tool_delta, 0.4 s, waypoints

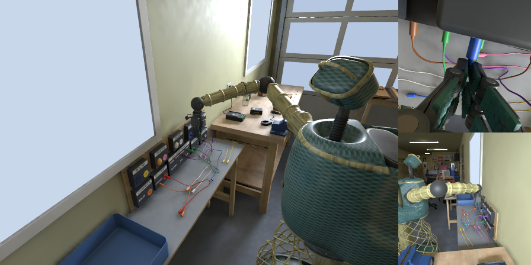R -29 732 1303, -3 100 2, 54 0 84, 5. Base. Camera 942, -1 48 88, 100 2 0

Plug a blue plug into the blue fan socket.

R499500500500500500515 B500500501
